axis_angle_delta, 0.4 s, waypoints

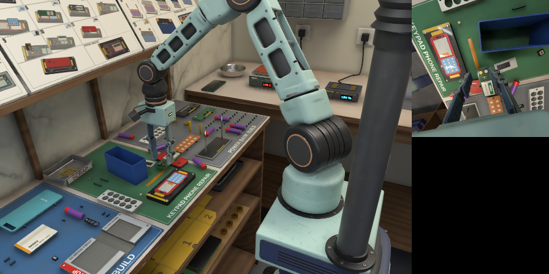R 512 -69 55, -1 2 -100, 100 0 -1, 49. Base. Camera -89 671 623, 45 -76 -47, -87 -49 -4

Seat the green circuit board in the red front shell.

position: 0.8 -0.6 -0.6; rotation: -0.60 -0.80 -0.03 0.5
base: 0.0 0.0 0.0
